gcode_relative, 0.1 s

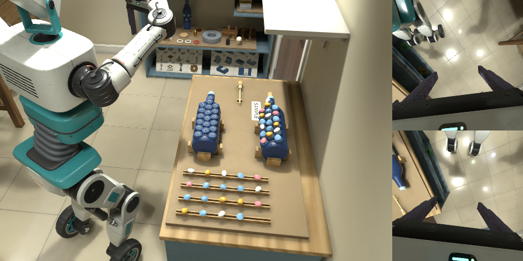R 515 -5 281, 0 0 -100, 0 100 0, 128. L 349 427 386, 0 0 -100, 0 100 0, 128. Base. Camera -457 -939 988, 59 41 -69, 57 -82 0

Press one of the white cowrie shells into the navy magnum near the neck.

T2 G91 G1 X0.7 Y-0.1 Z0.2
M100 (base) 7.3 -0.3 -2.9
